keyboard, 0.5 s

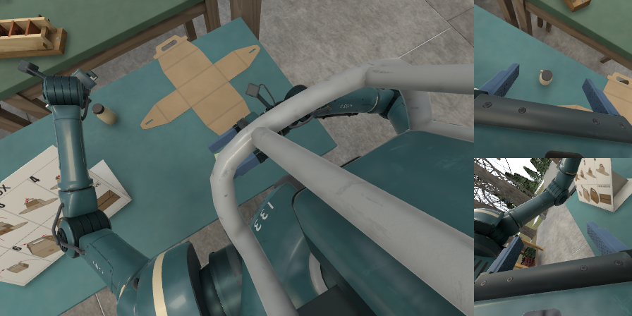R -52 492 130, -83 13 -54, -35 64 69, 110. L -476 588 358, -49 74 45, 67 -1 74, 110. Base. Camera 833, -4 96 26, 100 4 0

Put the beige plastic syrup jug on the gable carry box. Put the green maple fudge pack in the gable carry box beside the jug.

R> d14 f71 w40 i31 q2 l10
